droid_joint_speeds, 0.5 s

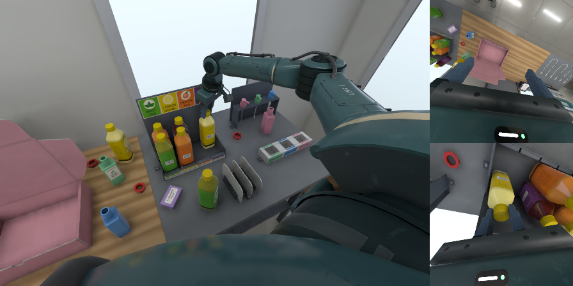R joints 82 50 -91 67 88 -69 -3, 592 -370 193, 20 7 -98, -35 94 0, 32. L joints 168 33 -147 67 -38 115 -166, 381 337 664, 0 0 -100, 0 100 0, 110. Torso joints 496. Base. Head -36 46. Camera 94 -48 625, 56 -41 -72, -59 -81 0

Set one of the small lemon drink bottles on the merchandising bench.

[0.12, 0.03, 0.05, 0.06, 0.01, -0.16, 0.03, 1.00, 0.01, 0.01, 0.00, 0.01, 0.00, 0.00, 0.00, 0.00, 0.000, 0.000, 0.000, 0.000, 0.00, 0.00]
